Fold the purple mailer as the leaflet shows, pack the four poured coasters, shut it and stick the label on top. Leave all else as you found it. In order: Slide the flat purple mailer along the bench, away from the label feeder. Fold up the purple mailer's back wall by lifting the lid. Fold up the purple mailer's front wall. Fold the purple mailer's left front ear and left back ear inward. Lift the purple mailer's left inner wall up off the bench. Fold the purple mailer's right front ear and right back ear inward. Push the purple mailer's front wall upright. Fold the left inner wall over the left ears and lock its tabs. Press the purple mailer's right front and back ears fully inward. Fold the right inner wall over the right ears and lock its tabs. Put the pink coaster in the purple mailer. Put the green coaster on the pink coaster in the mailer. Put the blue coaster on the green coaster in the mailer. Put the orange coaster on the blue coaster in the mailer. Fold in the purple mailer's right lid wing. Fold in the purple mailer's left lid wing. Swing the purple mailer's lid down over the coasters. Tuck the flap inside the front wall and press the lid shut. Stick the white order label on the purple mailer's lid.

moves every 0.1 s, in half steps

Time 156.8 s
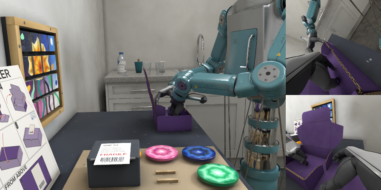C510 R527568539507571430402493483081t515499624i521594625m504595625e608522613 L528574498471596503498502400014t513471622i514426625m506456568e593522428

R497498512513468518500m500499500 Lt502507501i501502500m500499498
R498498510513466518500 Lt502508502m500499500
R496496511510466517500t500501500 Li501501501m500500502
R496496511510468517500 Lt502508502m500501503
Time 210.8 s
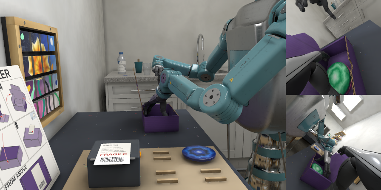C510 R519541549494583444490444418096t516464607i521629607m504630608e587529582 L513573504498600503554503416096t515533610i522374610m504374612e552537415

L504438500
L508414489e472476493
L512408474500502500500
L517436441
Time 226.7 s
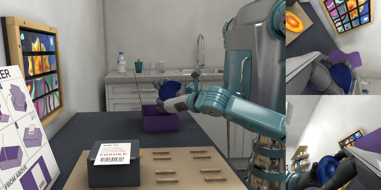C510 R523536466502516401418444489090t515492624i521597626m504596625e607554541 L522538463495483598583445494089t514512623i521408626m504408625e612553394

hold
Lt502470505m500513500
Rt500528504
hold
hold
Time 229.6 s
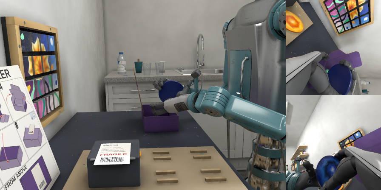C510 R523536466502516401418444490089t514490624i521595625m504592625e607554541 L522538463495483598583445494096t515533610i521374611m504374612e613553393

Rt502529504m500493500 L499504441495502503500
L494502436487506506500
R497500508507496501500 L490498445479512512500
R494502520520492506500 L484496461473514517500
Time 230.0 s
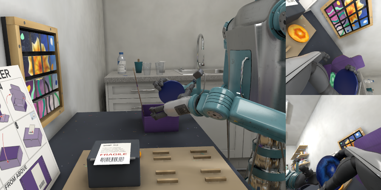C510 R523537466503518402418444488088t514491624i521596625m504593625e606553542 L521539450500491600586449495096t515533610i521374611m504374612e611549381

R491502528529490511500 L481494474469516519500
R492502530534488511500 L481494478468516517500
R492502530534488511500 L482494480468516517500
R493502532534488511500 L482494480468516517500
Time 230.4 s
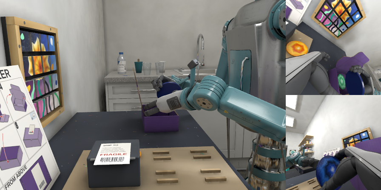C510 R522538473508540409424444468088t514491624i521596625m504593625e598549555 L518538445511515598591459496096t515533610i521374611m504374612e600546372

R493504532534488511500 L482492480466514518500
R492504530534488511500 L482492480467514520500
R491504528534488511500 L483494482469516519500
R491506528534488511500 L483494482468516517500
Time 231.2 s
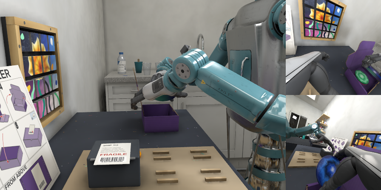C510 R519543486512580441440458431088t514491624i521596625m504593625e581537571 L510538436521561576598482487096t515533610i521374611m504374612e580535361

R490516527536488510500 L473502480468514517500
R491518524534488511500 L471506481469516519500
R491518524534488511500 L470508479467516520500
R490518525534488511500 L468510480467516520500
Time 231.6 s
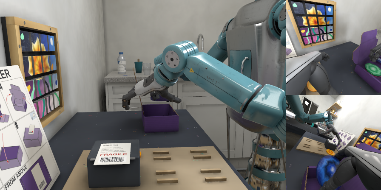C510 R517547492509593464449474418088t515491624i521596625m504593625e574532573 L504540431519580558597491479096t515533610i521374611m504374612e572530359

R490520525534488511500 L464514479468514517500
R491522524534488511500 L464516479468514517500
R491522524534488511500 L463516478469514519500
R491520524534488511500 L463518478469516519500
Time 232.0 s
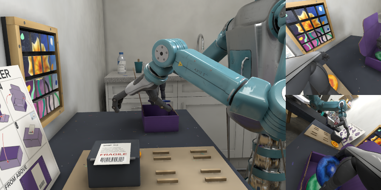C510 R514552499504599489458492409088t515491624i521596625m504593625e569528574 L496544426513593536595498470096t515533610i521374611m504374612e566527360

R493514519526492508500 L461518478469516519500
R497506508513496505500 L461518478468516517500
L463518478468514517500
R500500500 L466518479469514519500
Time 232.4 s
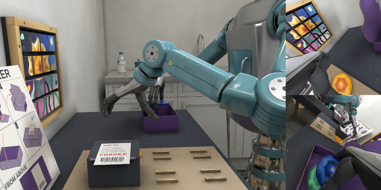C510 R513554502500600501462501407088t515491624i521596625m504593625e567527574 L487548420503599512591502459096t515533610i521374611m504374612e561524361

L473514484476512516500
L486506493488506508500
hold
hold
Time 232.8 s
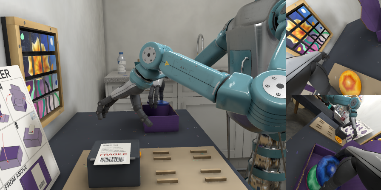C510 R513554502500600501462501407088t515491624i521596625m504593625e567527574 L483550418497600501589504454096t515533610i521374611m504374612e560523361

R502532499 L499534498t500497502i500504503m500502502
R502562499 L498570496t500491506i500509507m500508506
R499574498 L498588496t500488508i500513509m500512509
R499568498 L499582498i500513508m500512508
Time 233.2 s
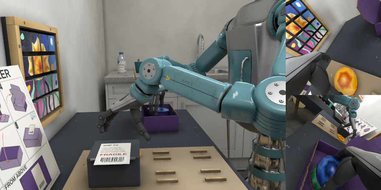C510 R513564502500600501462501407088t515491624i521596625m504593625e570530573 L483561417497600502589503454096t515526615i521382617m504381617e563527362

R500552500 L500566500i500513508m500512508
R501534502 L500546500t500497502i500511506m500512505
R500516500 L500524500t500497502i500511504m500512503
Lt500494504i500511502m500512501
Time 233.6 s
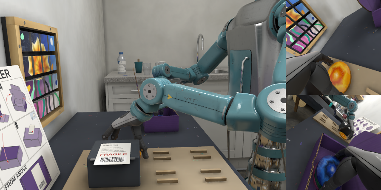C510 R513571501499600500462500407088t515491624i521596625m504592625e572532572 L483572417497600502589504454096t515519620i521397625m504396625e565530364

Rt501527504i499480501 Lt500492504i500511501m500511501
Lt500490504i500493498m500513500
Lt500487502m500512500
Lt501491503i500499500m500501500
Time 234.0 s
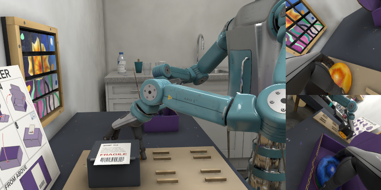C510 R513571501499600500462500407089t515490624i521595625m504593625e572532572 L483572417497600502589504454095t515512623i521398625m504407625e565530364

Lt500482504i500513503m500504500
Lt500473504i500519503m500509499
Lt499475503m500511499
Lt499473504i499516501m501515499
Li499516500
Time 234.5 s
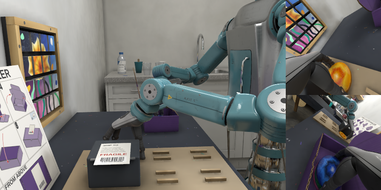C510 R513571501499600500462500407089t515490624i521595625m504593625e572532572 L483572417497600502589504454089t515509624i521405627m504405625e565530364

hold
Li499514501m500513500
hold
Rt501521504i499485501m501494500 L500496500
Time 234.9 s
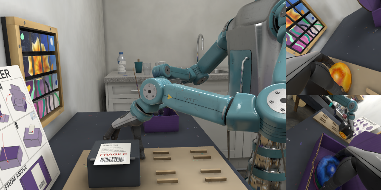C510 R513571501499600500462500407089t515490624i521595625m504593625e572532572 L483571417497600501589503454088t515509624i521405627m504406626e565530364

R502504504t500507502i500495501m500498500 L500470500
R502502504t500499500i500501500m500501500 L499436503t500474504m501512499
R501500502i500501500m500501500 L503408507i500505499m501518497
R501496502t500499500i500501500m500502500 L514400516500504500500t501485500i500505499m500506499
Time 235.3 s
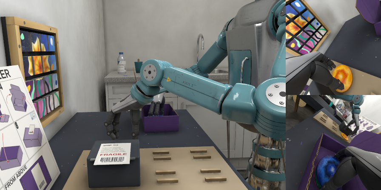C510 R513571501500600501462501407093t514488623i521598625m504595625e572532572 L484557418496600502589504454049t515484628i520419627m504420624e563527362

R504470503t500499499i500502500m500502500 L540424534500510500500t501490498i500505499m500502500
R504454505t500496498i500506500m500507500 L550458541500514500500t500521496i501490498m500494501
R503468501t500489495i500513497m500516498 L534488526t500520497i501493499m500495501
Rt500490494i500512495m500516496 Lt500511498
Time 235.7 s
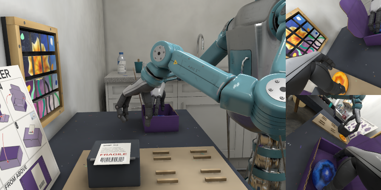C510 R514565502500600501462501407096t515481620i521608623m504606624e571530573 L492549424496600502585504448065t515495625i521415626m504416625e562525361

Rt501495497 Lt500502500i500505500m500501500
Rt501500500 L498500501t500504500i500499500m500499500
Rt500503501m501501500 Lt500498500i500499500
Rt500502501 L500500500t500500499m500499500
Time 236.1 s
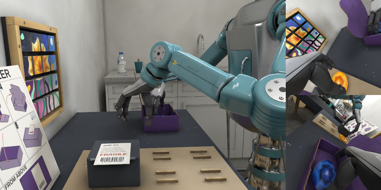C510 R514565502500600501462501407096t515480619i521613620m504613621e571530573 L491549424497600502585504448065t515495625i521415626m504415625e562525361

Lt500498499
Lt500495500i500507499m500504499
Lt501483500i500513499m500507499
R501482502t500506503i500496503m500495503 L496502497500498500500t500489500i500507499m500502499
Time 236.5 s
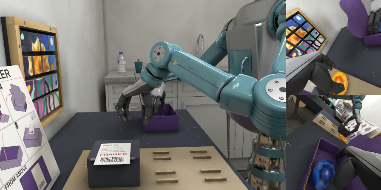C510 R514565502500600501462501407096t515481619i521613620m504613622e571530573 L491549424497600502585504448048t516485625i521424625m504420624e562525361

R503450507t500511505i500490505m500489504 L491502495500492500500t498514500i500482498m500481498
R501432522492496502500t500512505i500488505m500488503 L484502494500488500500t499540492i500461492m500463493
R493432541478492501500t500510503i500488503m500489501 L481502493500488500500t500544487i500459489m500462490
R486444555470488501500t500508501i500492501m500494500 L481504493500486500500t500529487i500471488
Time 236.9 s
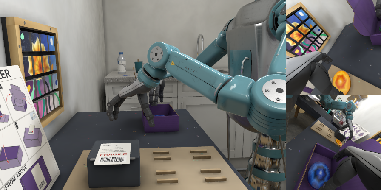C510 R513552507499600491466492406090t515494625i521599626m505599625e571525578 L488550423497600502589504455096t515523617i521385617m504383617e561525363

R482460560464486504500t500499499i500499500m499500500 L481504493500486500500t499513492i500486493m500488494
R480470560464484504500t500504501i500494500m500495500 L480502494500486500500t500504497
R478474561464484504500t500502500i500499500m500498500 L479502492500486500500
R478476561464484504500t500510502i500496501m500497501 L481508491500486500500
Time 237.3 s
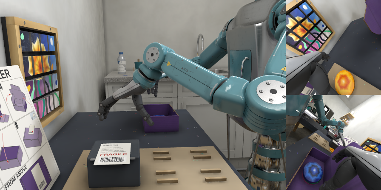C510 R509545519499594465477466409083t515498625i521595626m504596625e576522583 L484551421497600502594503465096t515530612i521376612m504375613e559526365

R479476559462486504500t500500499i500502500m500500501 L481514491500488500500
R481474558462486504500t500499499 L483520492500490500500
R481476558464484504500m500500499 L487526491
R477476559464484504500 L491530491
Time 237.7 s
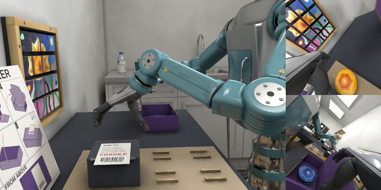C510 R505539531501581441488442420083t515498624i521596626m504596625e574524581 L481555419497600501595503470096t515531612i521376612m504375613e559527366

R477476559464484504500 L492528493
R478478557467484505500 L494524496
R479478554469486504500 L496520497
R486484540475490503500 L498514496
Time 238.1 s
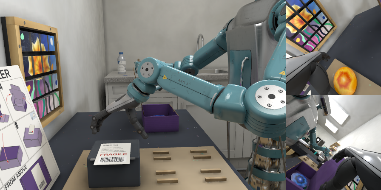C510 R501533542506563423498423436083t515498624i521596626m504596625e563521576 L479560418497600501595503470096t515531612i521376612m504375613e560529367

R493492519489494501500 L499506498
hold
hold
hold
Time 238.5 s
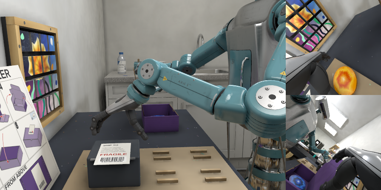C510 R500533543507562422499421438083t515498624i521596626m504596625e559519574 L479560418497600501595504470096t515531612i521376612m504375613e560529367

R500500500500500500500 L498530501t500494503i500505504m500506504
L498560501t500489507i500510508m500511508
L499564503t500489507i500512508m500512508
L498546501i500513508m500512507
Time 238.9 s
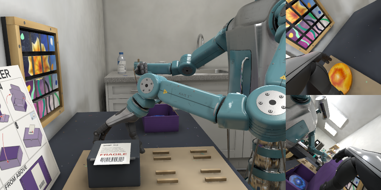C510 R500533543507561421499421438083t515498624i521596626m504596625e559519574 L479571418497600501595503470096t515520619i521387620m504386621e562531368

L500526500i500513507m500512506
Lt500498501i500512504m500511503
Lt500495502i500513502m500511501
Lt500492503i500511500m500511500
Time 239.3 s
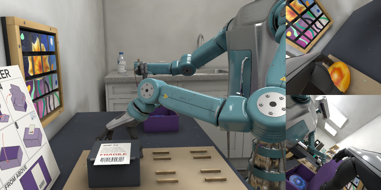C510 R500533543507562421499421438083t515498624i521596626m504596625e559519574 L479573418496600501595504470096t515516621i521403626m504399625e563532369

Lt500489504i500496499m500513501
Lt500490503i500491499m500513501
Lt501498501i500501501m500501501
Lt501488502i500516501m500503500
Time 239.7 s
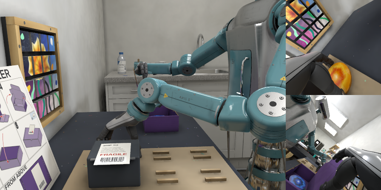C510 R500533543507562421499421438083t515498624i521596626m504596625e559519574 L479572418496600501595504470094t515512623i521401626m504405625e563532369

Lt501478503i500522501m500506500
Lt500474504i500518500m500509500
Lt500473504i499519500m500514499
Lt501469505i499521499
hold
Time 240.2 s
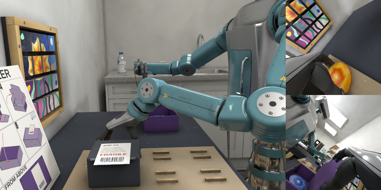C510 R500533543507562421499421438083t515498624i521596626m504596625e559519574 L479572418497600501595504470089t515512623i521408626m504407625e563532369

hold
hold
L502490499
L502470499
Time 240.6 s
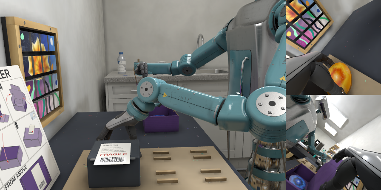C510 R500533543507562421499421438083t515498624i521596626m504596625e559519574 L479572418497600501595503470089t515512623i521408626m504408625e563532369

L500440500
R500500500 L500420500
L510412506500502500500
L523420516500506500500t500469504m500511499
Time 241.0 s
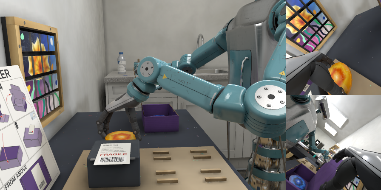C510 R500533543507562421499421438083t515498624i521596626m504596625e559519574 L480557419497600501595504470089t515512623i521408626m504408625e560528367

L543444531500512500500
L561468544500518500500
L570486551499522498500
L574494554499524498500
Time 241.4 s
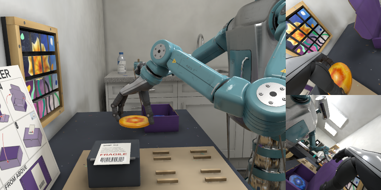C510 R500533543507562421499421438083t515498624i521596626m504596625e559519574 L491548427496600501591504459089t515512623i521408626m504408625e560527366

L574498554500524500500
L574498554500524500500
L574498554501522497500
L573498556501522497500
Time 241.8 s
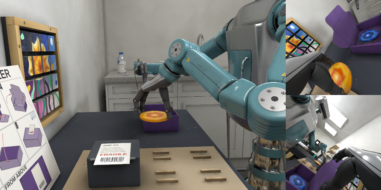C510 R500533543507562421499421438083t515498624i521596626m504596625e559519574 L507548438497600502583503444089t515512623i521408626m504408625e562530367

L567498559500522500500
L560498567500522500500
L542502575500520500500
L522506585502518499500
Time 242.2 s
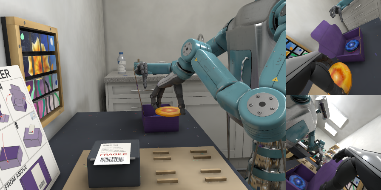C510 R500533543507562422499421438083t515498624i521596626m504596625e559519574 L520548452497600502573504432089t515512623i521408626m504408625e560534374

L502508590502516499500
L492510590499514498500
L484510589500512500500
L484510589500510500500
